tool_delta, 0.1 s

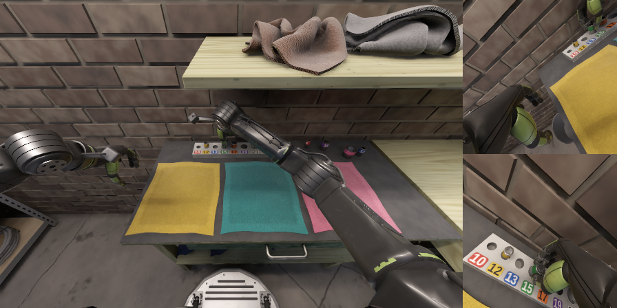R -30 429 497, 0 100 0, 1 0 100, 15, tips 15 31 124, 24 61 125, 6 62 125, -10 43 56, -22 42 51. L -327 391 304, -1 100 0, 0 0 -100, 60, tips 15 -9 124, 24 -84 125, 6 -84 125, -10 -40 66, -22 -39 60. Base. Head 0 45. Camera 1278, 0 71 71, 100 0 0

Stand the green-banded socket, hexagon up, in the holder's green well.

R500500505500500500485t501514496i499493498m500491496r500500500l500500500 L500500500500500500501t500500500i500500500m500500500r500500500l500500500 B500500500 E499500
